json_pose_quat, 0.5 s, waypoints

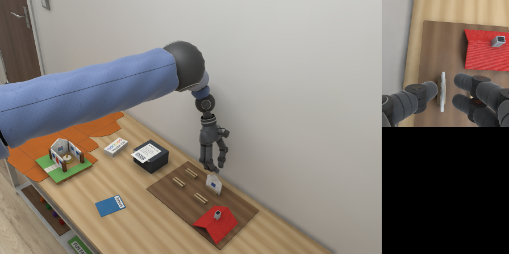R 830 -648 149, -22 -38 -90, -91 41 5, 20, tips 0 -22 177, 15 20 178, -15 21 178. Camera -133 -790 1019, 78 22 -58, 33 -94 10
{"arm": {"position": [0.830, -0.648, 0.149], "rotation": [0.202, 0.534, -0.815, 0.099], "gripper": 0.020, "thumb": [0.000, -0.022, 0.177], "index": [0.015, 0.020, 0.178], "middle": [-0.015, 0.021, 0.178]}}

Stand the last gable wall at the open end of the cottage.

{"arm": {"position": [0.832, -0.647, 0.099], "rotation": [0.202, 0.531, -0.817, 0.097], "gripper": 0.011, "thumb": [0.000, -0.017, 0.176], "index": [0.015, 0.015, 0.178], "middle": [-0.015, 0.016, 0.178]}}
